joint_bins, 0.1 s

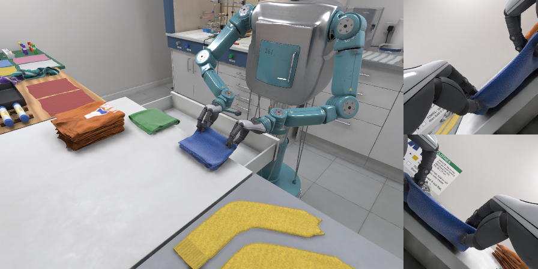R joints 53 22 -92 87 -46 -61 109, 574 -31 871, 73 16 -66, 65 13 75, 7, tips 14 32 125, 22 54 126, 4 54 127. L joints 16 19 -36 93 -57 -24 80, 575 116 872, 73 -15 -66, -65 13 -75, 6, tips 15 -31 126, 21 -51 126, 4 -53 126. Torso joints 331. Base. Camera 1133 554 1364, -58 -61 -54, -73 69 0

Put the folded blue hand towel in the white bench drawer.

132 132 130 139 145 126 116 0 128 128 128 128 128 128 128 128 128 136 136 119 138 153 114 113 0 128 128 127 128 128 128 128 128 128 128 128 128 128
